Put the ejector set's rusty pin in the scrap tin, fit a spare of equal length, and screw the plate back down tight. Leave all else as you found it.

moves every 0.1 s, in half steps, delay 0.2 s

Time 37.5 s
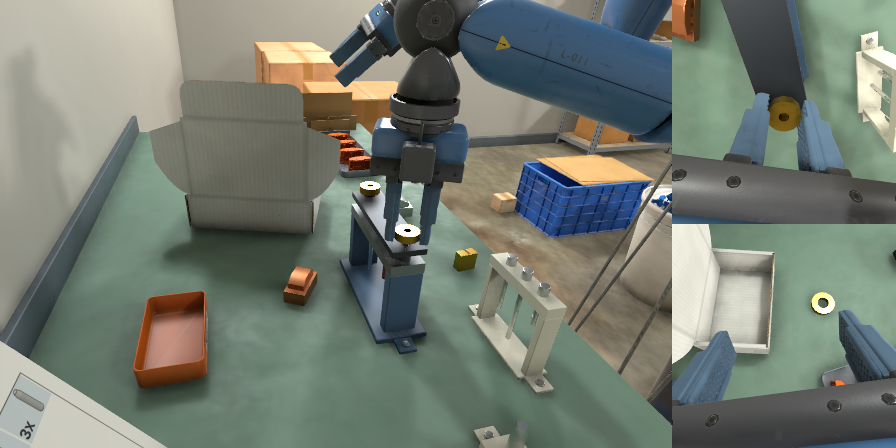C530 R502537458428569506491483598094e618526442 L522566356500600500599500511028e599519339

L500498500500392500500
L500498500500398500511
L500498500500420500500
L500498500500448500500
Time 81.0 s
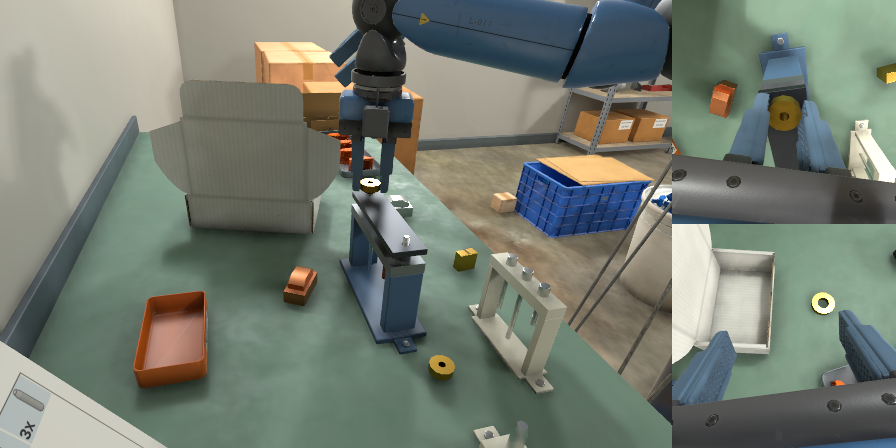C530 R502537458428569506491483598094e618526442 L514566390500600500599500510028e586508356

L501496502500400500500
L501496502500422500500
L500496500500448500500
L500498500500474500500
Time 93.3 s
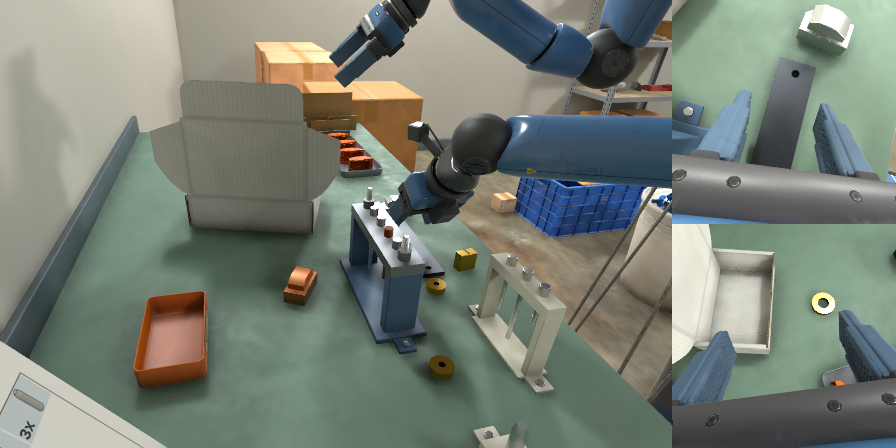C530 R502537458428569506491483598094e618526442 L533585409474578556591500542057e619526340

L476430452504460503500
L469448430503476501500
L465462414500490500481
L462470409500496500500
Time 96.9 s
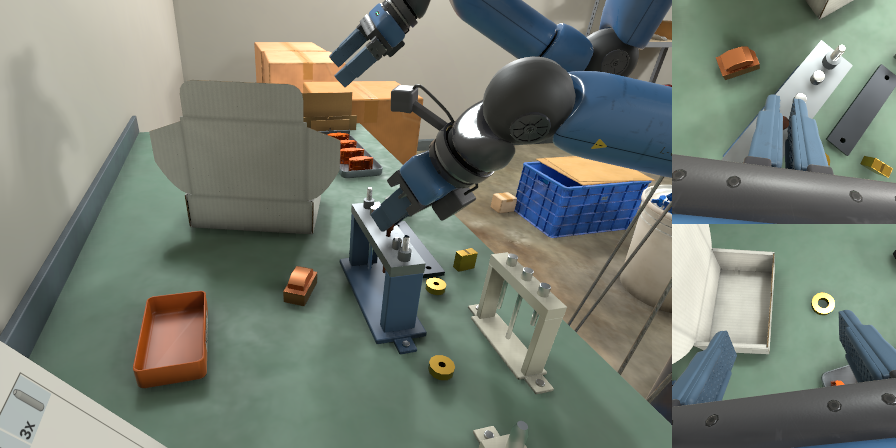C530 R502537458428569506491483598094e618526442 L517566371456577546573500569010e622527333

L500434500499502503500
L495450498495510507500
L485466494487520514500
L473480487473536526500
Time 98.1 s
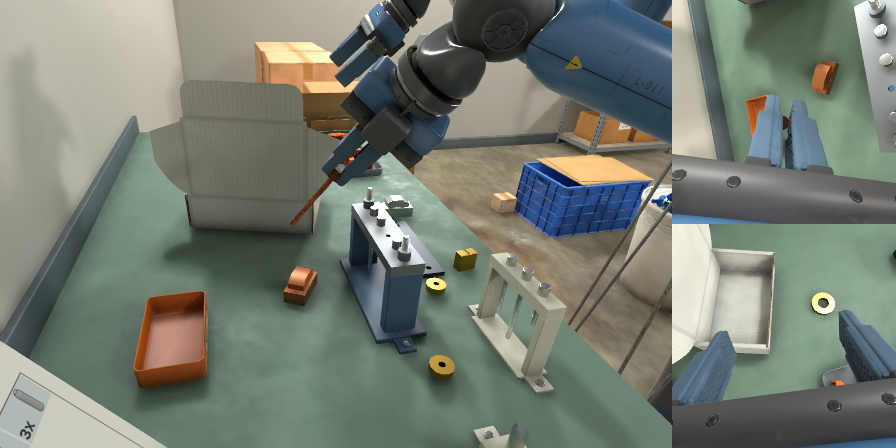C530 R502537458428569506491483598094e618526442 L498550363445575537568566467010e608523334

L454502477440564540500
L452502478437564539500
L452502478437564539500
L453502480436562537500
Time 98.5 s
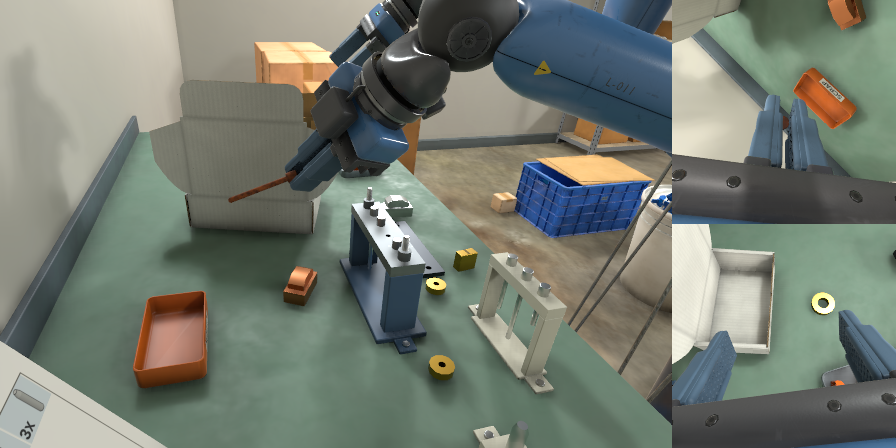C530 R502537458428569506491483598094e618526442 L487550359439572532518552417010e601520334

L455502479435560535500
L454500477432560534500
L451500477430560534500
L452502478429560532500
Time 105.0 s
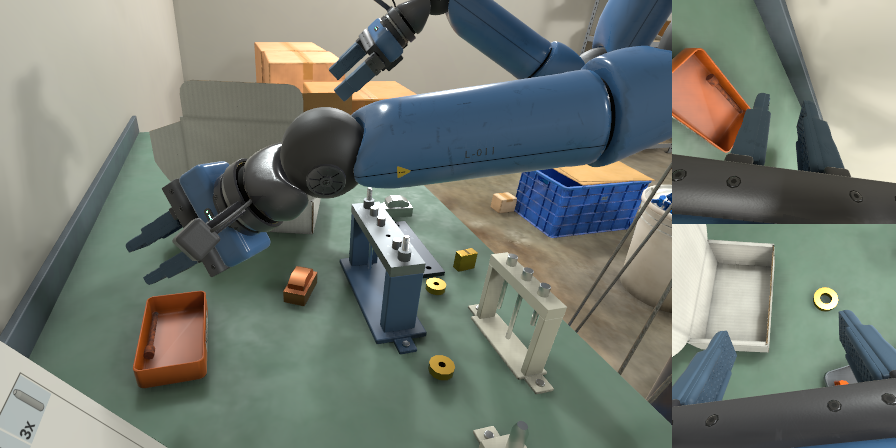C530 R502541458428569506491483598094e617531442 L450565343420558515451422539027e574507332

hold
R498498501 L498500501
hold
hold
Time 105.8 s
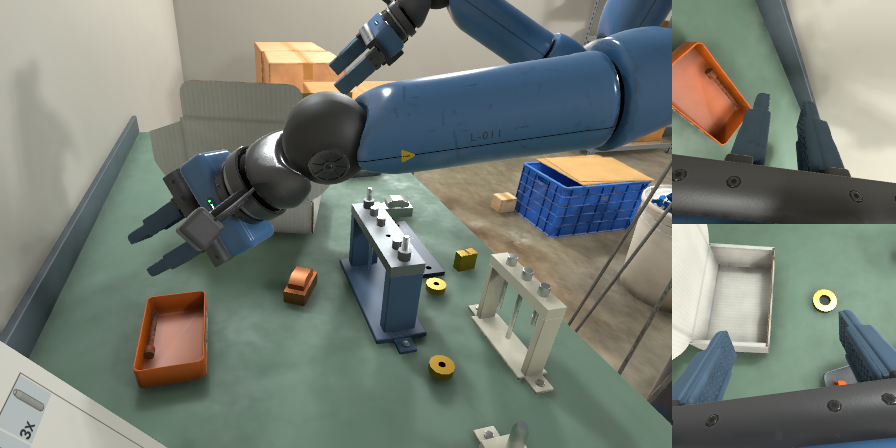C530 R502541458428569506491483598094e618530442 L454564343423561516445423532027e577508332

L598494517550458454500
L601494518550454450500
L604494519547450447500
L605494518542448448500
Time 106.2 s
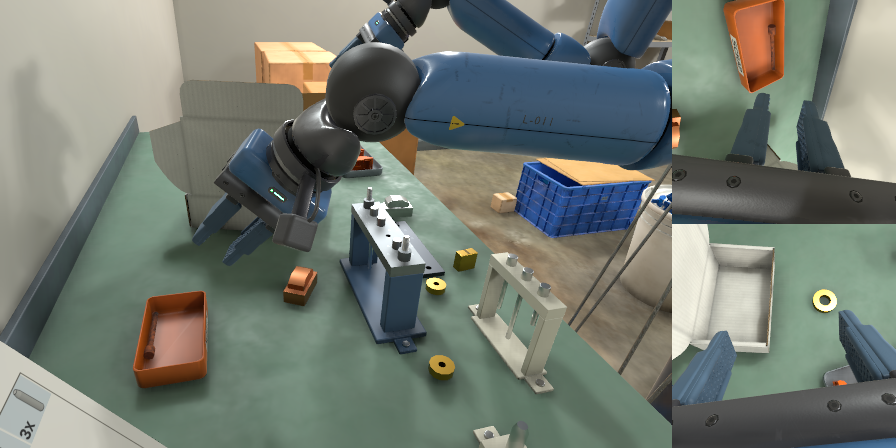C530 R502541458428569506491483598094e618530442 L474563346440578520420442487027e589517332

L608494519539446447500
L609492521533448448500
L606494520525458457500
L604498519516472471500
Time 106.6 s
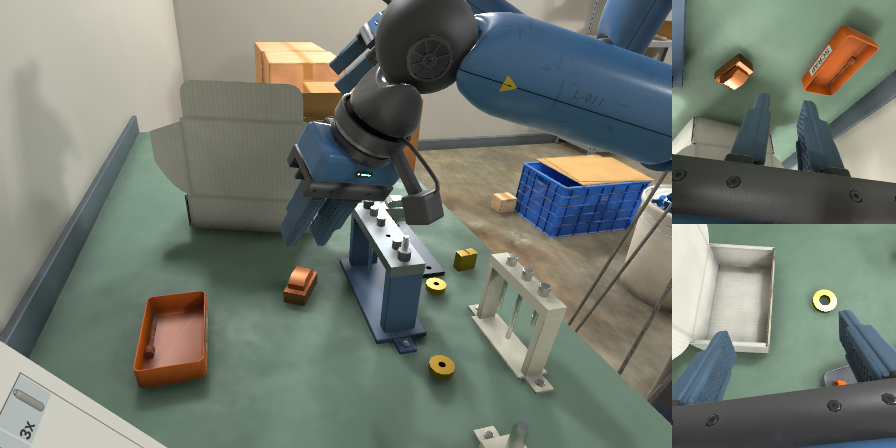C530 R502541458428569506491483598094e618530442 L497562350465590525420485443027e597522332

L603502517508486485500
L603504517
L601506518
L599506519
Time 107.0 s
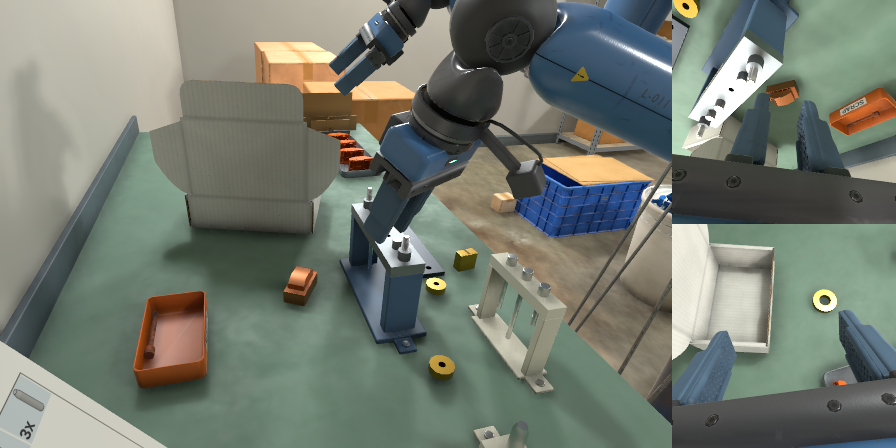C530 R502541458428569506491483598094e618530442 L520562353473593527427499431027e613528333

L596506518
L593506516
L587508514
L575512512
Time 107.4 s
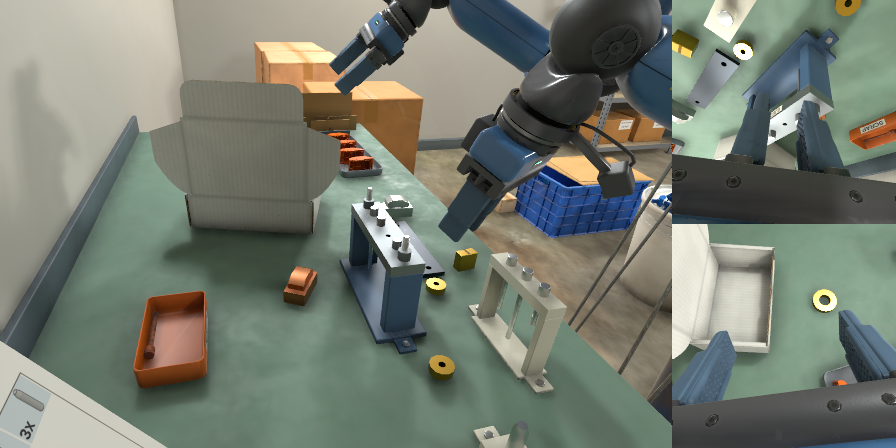C530 R502541458428569506491483598094e618530442 L541563356474593527427499431027e633532332

L548512508
L525510505
L508506502
hold
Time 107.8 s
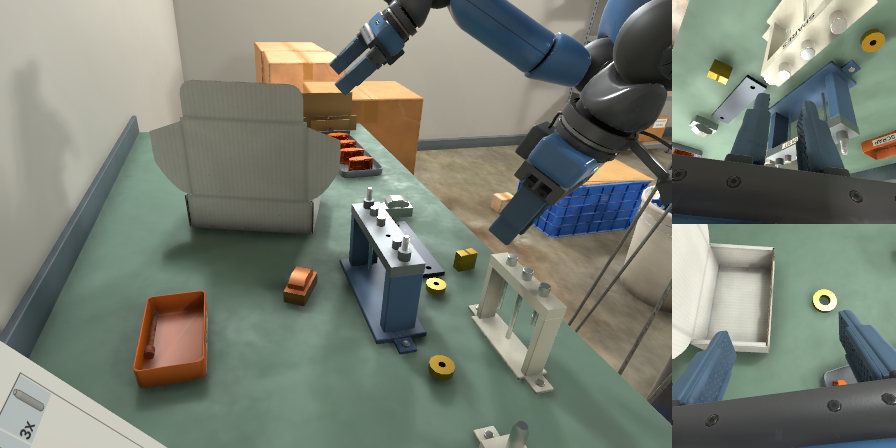C530 R503540458428569506491483598094e618530442 L553565358474593527427499432027e645531330

hold
hold
L502502499500500500497
L502508499500500500493
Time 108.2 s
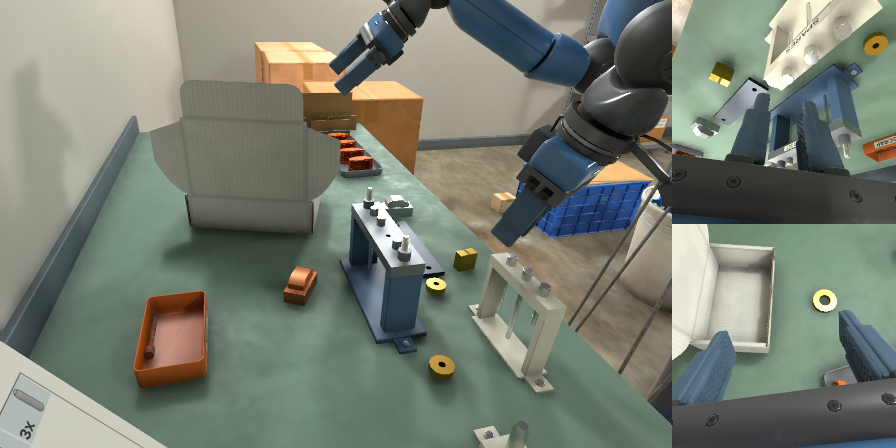C530 R502541458428569506491483598094e618530442 L553566358474593527427500432027e645531330

L502514499
L502518499500500500492
L500524500
L500528500
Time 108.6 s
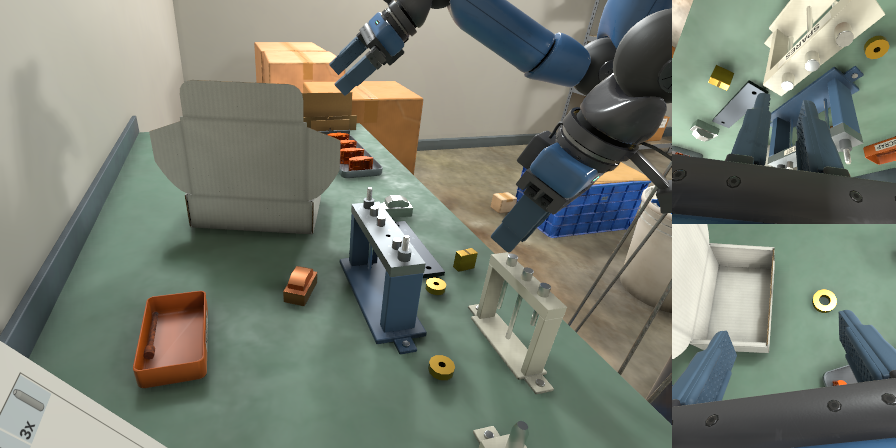C530 R502541458428569506491483598094e618530442 L553568358474593527427500432019e646531330

L500522500
L500514500
L500506500
hold
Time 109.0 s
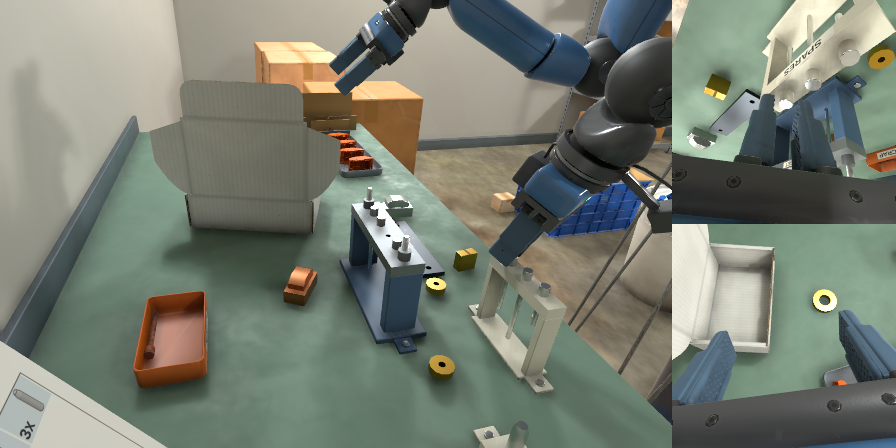C530 R502541458428569506491483598094e618530442 L553573358474593527427500432019e647531330

hold
L500500500500500500481
hold
hold
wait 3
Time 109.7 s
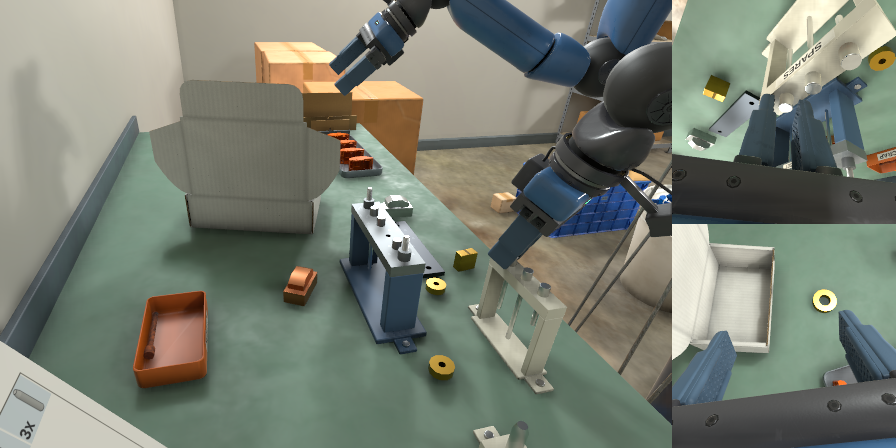C530 R502541458428569506491483598094e618530442 L553574358474593527427500432014e647531330

hold
hold
L500486500
L500472500
L500452500
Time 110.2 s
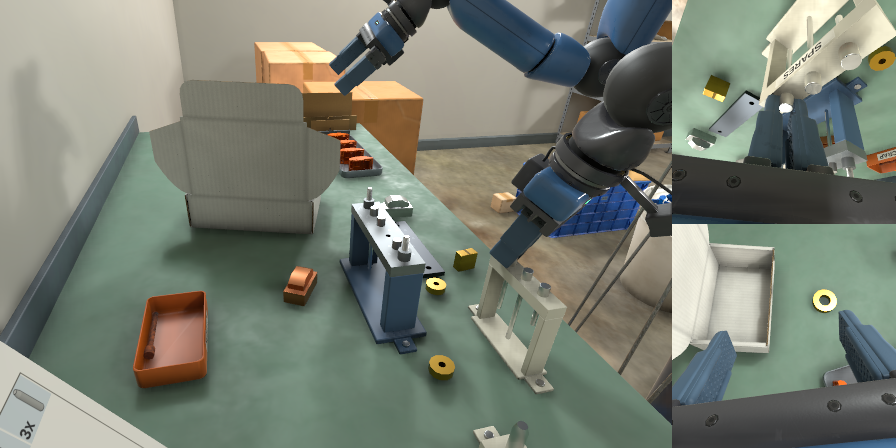C530 R502541458428569506491483598094e618530442 L553573358474593527427500432010e647531330

L503436501
L503430501
L500434500501498497500
L496450500501488497500
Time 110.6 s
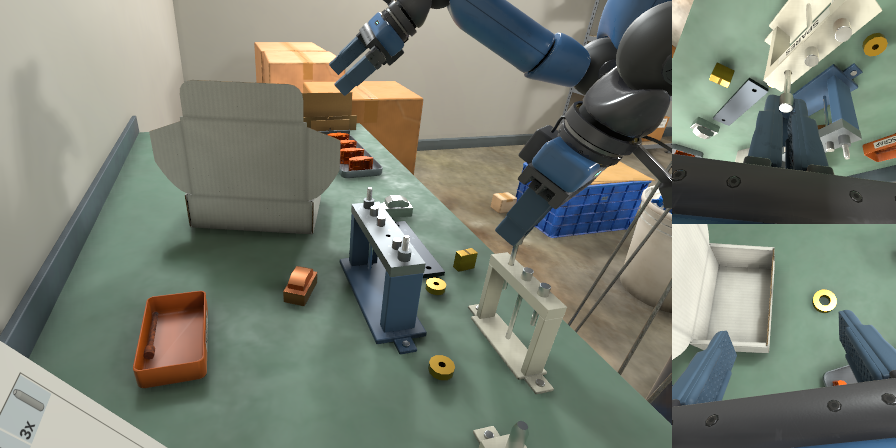C530 R502541458428569506491483598094e618530442 L554562358474593527427499432010e644531330

L493470499498474496500
L490484499497452495500
L486490499495430496500
L484494500496420497500
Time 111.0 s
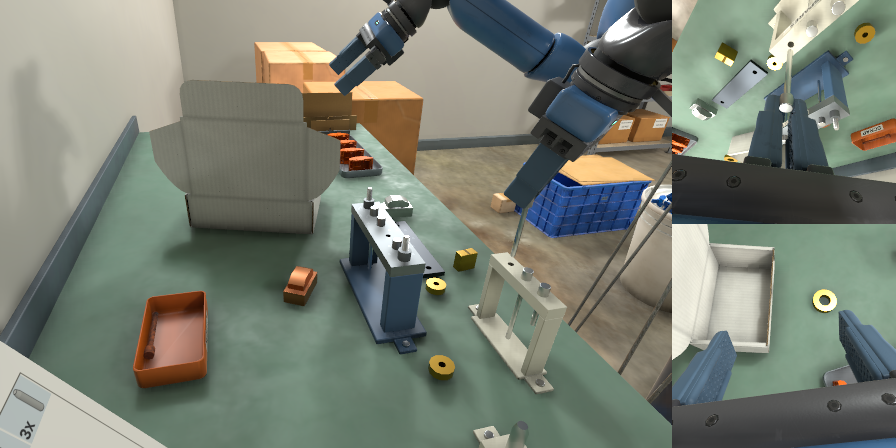C530 R502541458428569506491483598094e618530442 L552552358471594521443501418010e639532331

L481494499498418501500
L473494501500422504500
L464494506500432509500
L442496515501454506500
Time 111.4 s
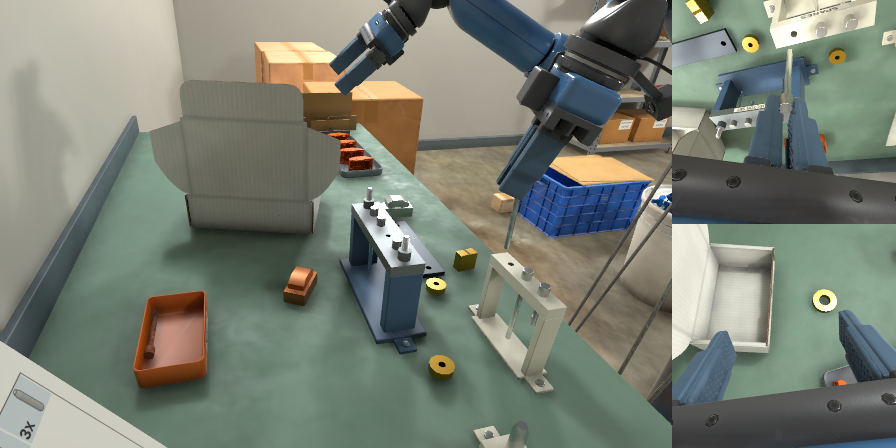C530 R502541458428569506491483598094e618530442 L547551358465594499500499400010e634532332

L423498526502476504500
L408498532
L404500534
L414502531
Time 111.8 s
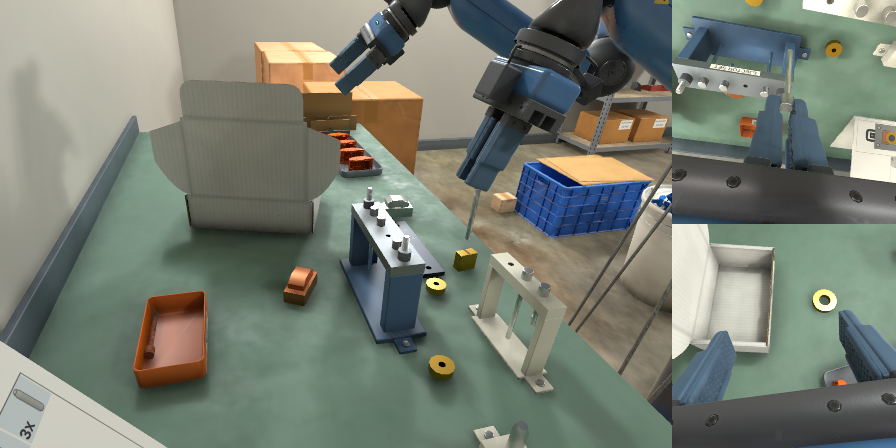C530 R502541458428569506491483598094e618530442 L532550363463593491523500403010e620529339

L434506525
L460508515
L482506505
L496504500
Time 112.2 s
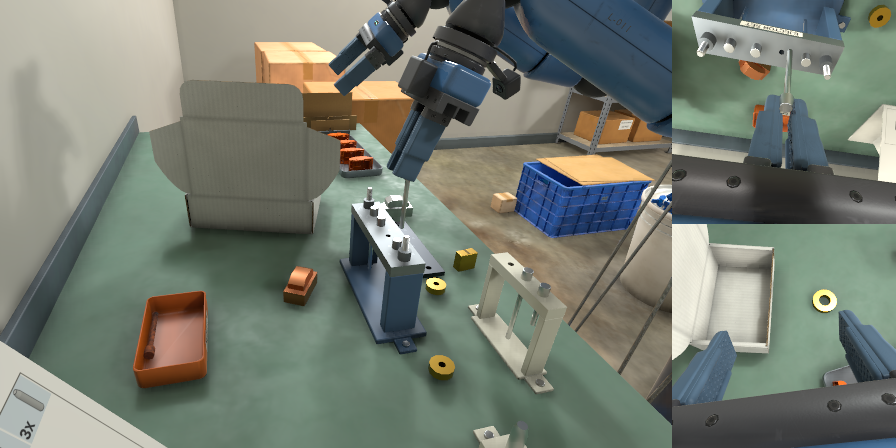C530 R502541458428569506491483598094e618530442 L517552369463593491523500403010e607525344

hold
hold
hold
hold
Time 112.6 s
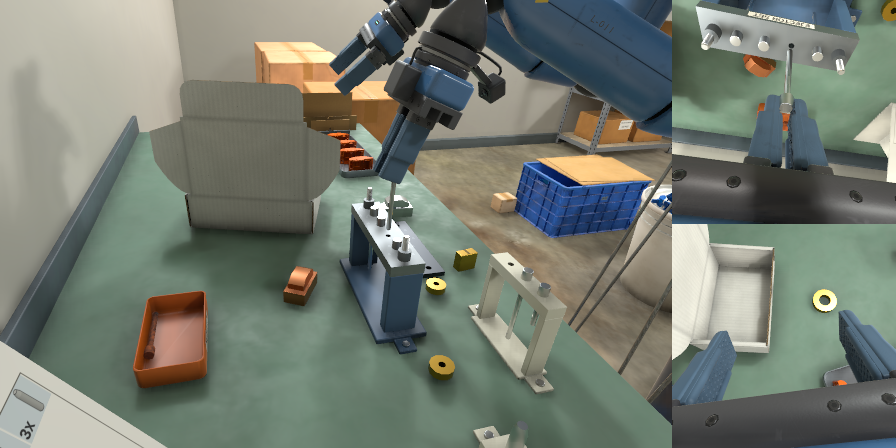C530 R502541458428569506491483598094e618530442 L516553369463593492523500403010e607525344

L502502499
L502506499
L502510499
L500510500
L500510500
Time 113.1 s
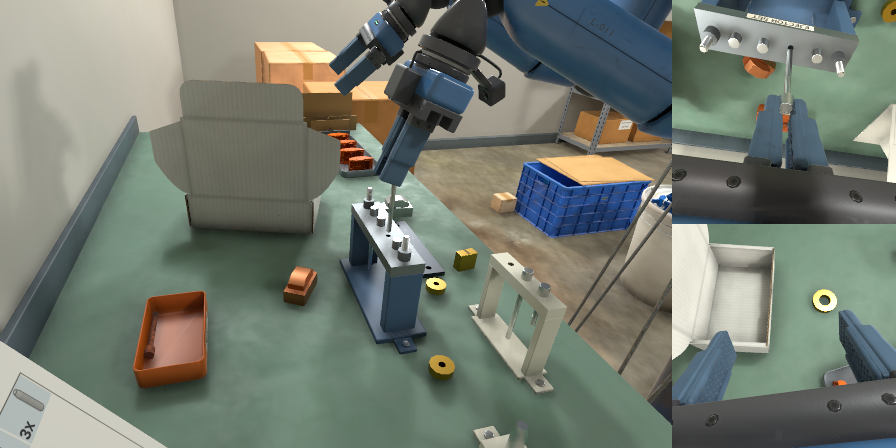C530 R502541458428569506491483598094e618530442 L516554369463593492523500403010e608526344

L500508500
L500506500
hold
hold
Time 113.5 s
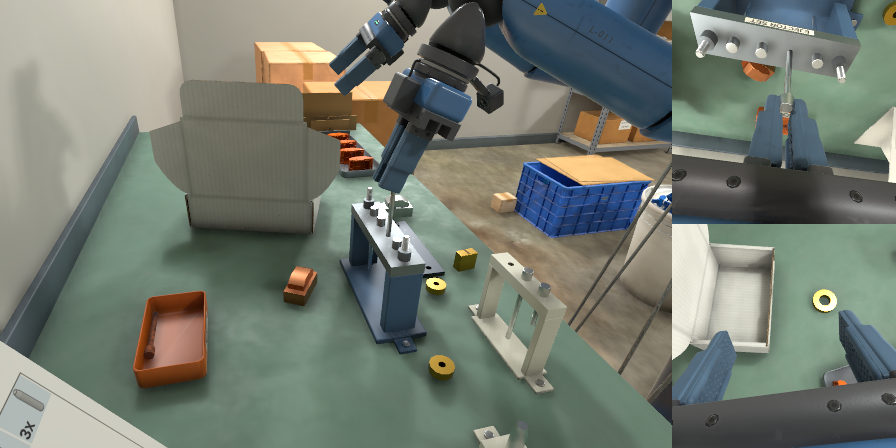C530 R502541458428569506491483598094e618530442 L516556369463593492523500403010e608526344

L502498499
L502500499
L500510500
L500522500
L500540500
L501554502
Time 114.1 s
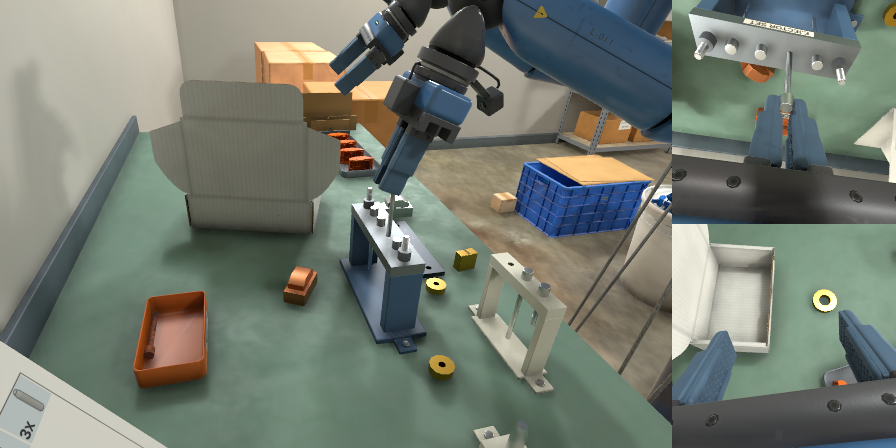C530 R502541458428569506491483598094e618530442 L516557369463593492523500403010e609526344

L501554502
L500546500
L500530500
L500516500500500500510
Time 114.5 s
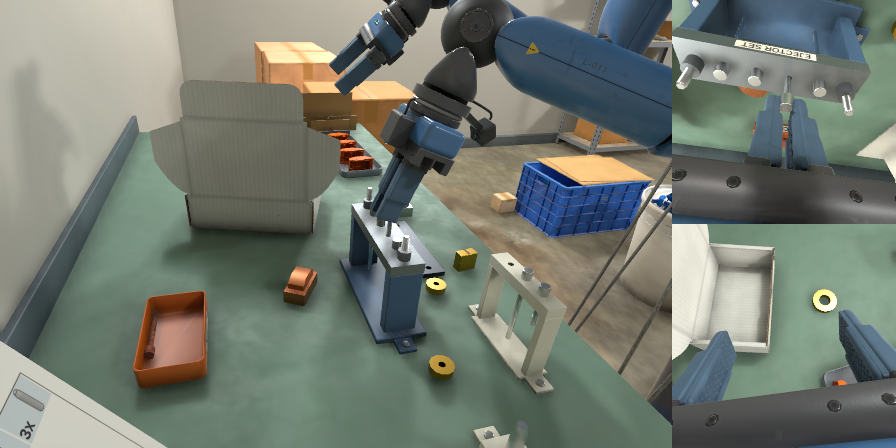C530 R502541458428569506491483598094e618530442 L516569369463593491523500403010e611527343

L500506500500498500509
hold
hold
hold
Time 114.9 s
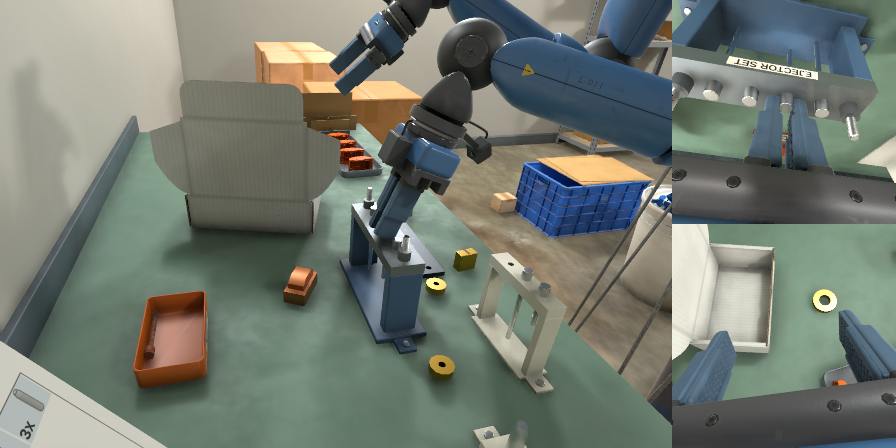C530 R502541458428569506491483598094e618530442 L516572369463593491523500403010e611527343

hold
hold
hold
hold
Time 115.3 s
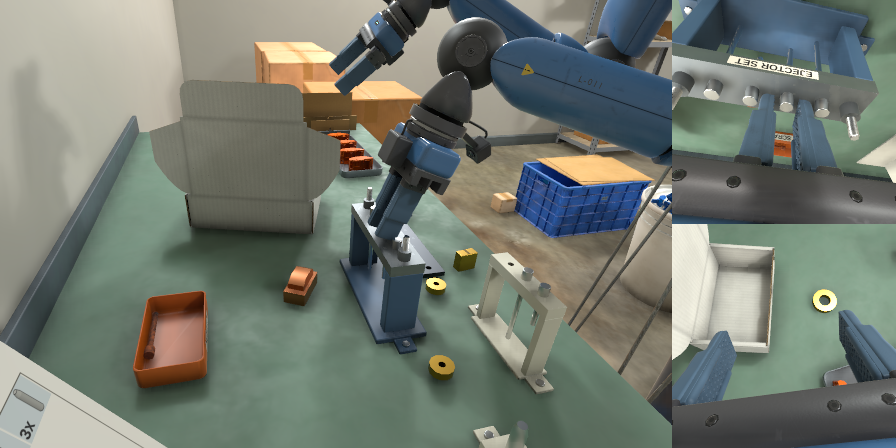C530 R502541458428569506491483598094e618530442 L516572369463593491523500403019e611527343

hold
L503492501
L505482504503498501500
L509474520513488500500
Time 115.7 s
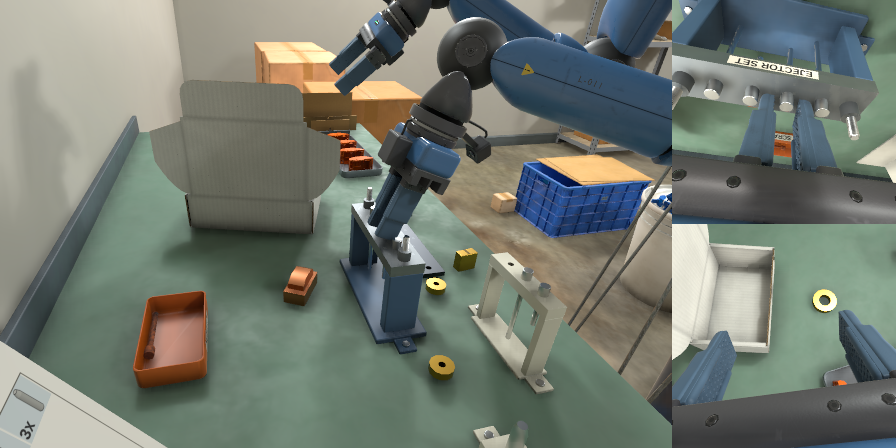C530 R502541458428569506491483598094e618530442 L516571369463593491523500403019e611527343

L516472537526474497500
L525478559539456492500
L533488578552444488506
L536502583559438484500
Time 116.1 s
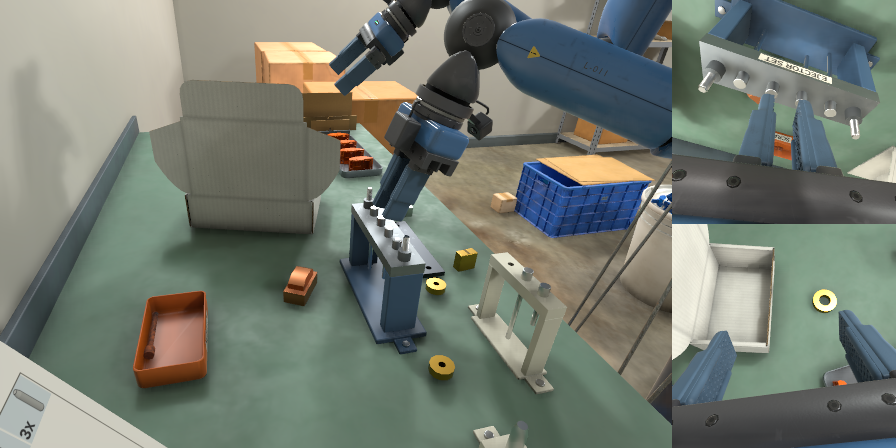C530 R502541458428569506491483598094e618530442 L521566379467594505548521415019e611527343

L534520579559434479519
L531542574560434472500
L529560566559434466519
L527568563558436460500
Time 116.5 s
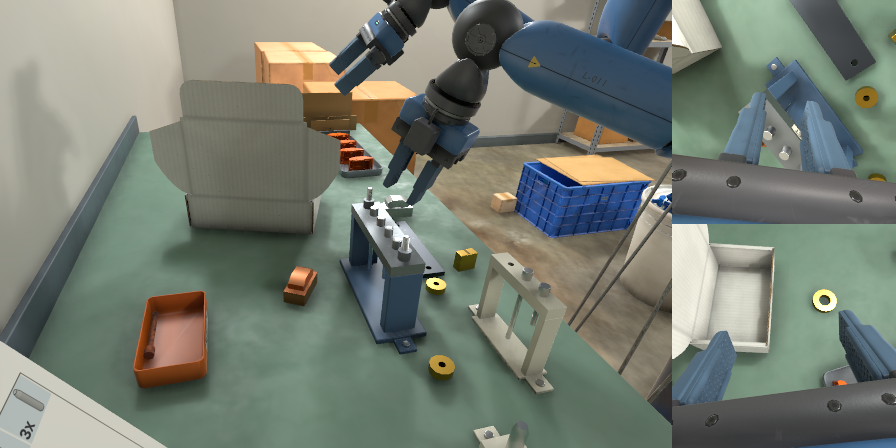C530 R502541458428569506491483598094e618530442 L527570394474592529581537455038e613528343

L525568559555438459510
L523564551548446458500
L520558541539458463500
L510542527525472475500
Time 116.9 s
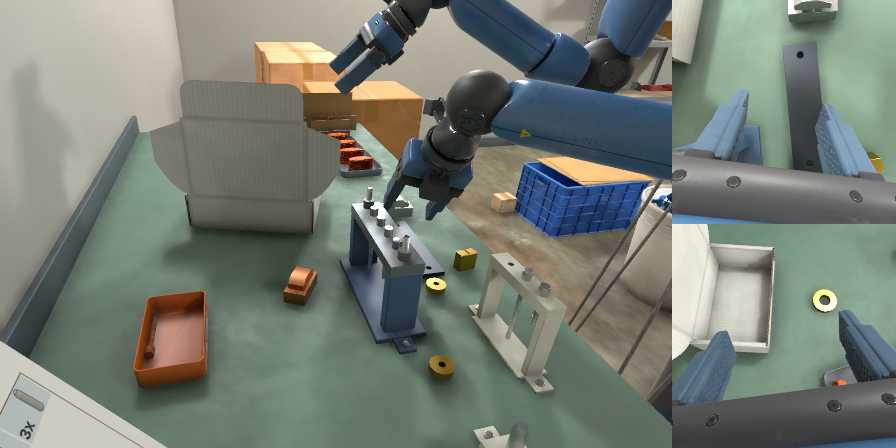C530 R502541458428569506491483598094e618530442 L533585407484582554599514508062e615528342

L505526513514486488500
L503510505504494495500
L502504499502498499503
hold
